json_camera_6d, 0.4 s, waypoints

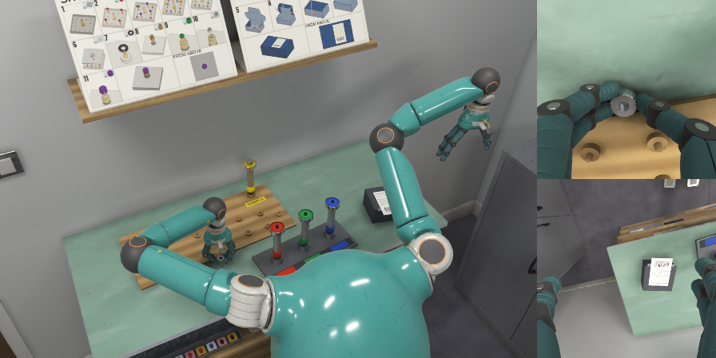R 576 -86 1541, 1 74 67, -96 18 -19, 126, tips 0 -75 146, 12 74 147, -12 74 147. L -161 263 1739, 1 74 67, -97 17 -17, 17, tips 0 17 145, 12 -14 146, -12 -20 147. Base. Camera 1376, -1 -74 -67
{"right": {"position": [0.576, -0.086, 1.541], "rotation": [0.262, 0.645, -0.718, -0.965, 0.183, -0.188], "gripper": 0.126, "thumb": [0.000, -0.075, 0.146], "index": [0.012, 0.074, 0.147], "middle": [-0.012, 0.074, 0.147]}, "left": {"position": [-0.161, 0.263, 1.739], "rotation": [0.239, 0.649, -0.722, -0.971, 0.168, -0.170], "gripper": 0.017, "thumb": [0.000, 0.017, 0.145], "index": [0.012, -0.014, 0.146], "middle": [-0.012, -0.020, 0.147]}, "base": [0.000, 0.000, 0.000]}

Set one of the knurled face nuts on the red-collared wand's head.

{"right": {"position": [0.576, -0.086, 1.541], "rotation": [0.262, 0.645, -0.718, -0.965, 0.183, -0.188], "gripper": 0.126, "thumb": [0.000, -0.075, 0.146], "index": [0.012, 0.074, 0.147], "middle": [-0.012, 0.074, 0.147]}, "left": {"position": [-0.162, 0.252, 1.727], "rotation": [0.336, 0.561, -0.757, -0.934, 0.303, -0.189], "gripper": 0.002, "thumb": [0.000, 0.007, 0.142], "index": [0.012, -0.009, 0.144], "middle": [-0.012, -0.010, 0.144]}, "base": [0.000, 0.000, 0.000]}
